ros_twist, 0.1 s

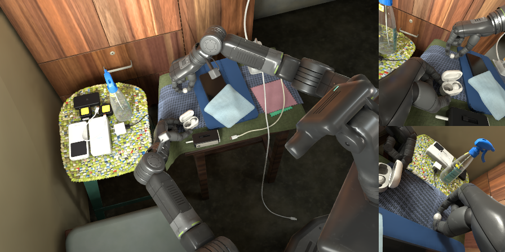R 772 -228 544, 2 2 -100, 74 67 3, 8, tips 15 30 125, 16 62 126, 7 45 62, -10 43 56, -22 42 51. L 692 -106 543, -39 -76 -53, -90 42 5, 12, tips 15 -29 124, 15 -66 125, 6 -45 62, -10 -43 56, -22 -42 51. Camera 289 363 1633, 31 -38 -87, -85 -52 -8

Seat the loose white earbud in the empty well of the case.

right_twist: {linear: {x: -0.005, y: 0.008, z: 0.099}, angular: {x: -0.04, y: 0.08, z: 0.18}}
right_gripper: {position: 0.000}
right_thumb: {thumb_x: 0.000, thumb_y: 0.000, thumb_z: 0.000}
right_index: {index_x: 0.000, index_y: 0.000, index_z: 0.000}
right_middle: {middle_x: 0.000, middle_y: 0.000, middle_z: 0.000}
right_ring: {ring_x: 0.000, ring_y: 0.000, ring_z: 0.000}
right_little: {little_x: 0.000, little_y: 0.000, little_z: 0.000}
left_twist: {linear: {x: 0.000, y: 0.000, z: 0.000}, angular: {x: 0.00, y: 0.00, z: 0.00}}
left_gripper: {position: 0.000}
left_thumb: {thumb_x: 0.000, thumb_y: 0.000, thumb_z: 0.000}
left_index: {index_x: 0.000, index_y: 0.000, index_z: 0.000}
left_middle: {middle_x: 0.000, middle_y: 0.000, middle_z: 0.000}
left_ring: {ring_x: 0.000, ring_y: 0.000, ring_z: 0.000}
left_little: {little_x: 0.000, little_y: 0.000, little_z: 0.000}
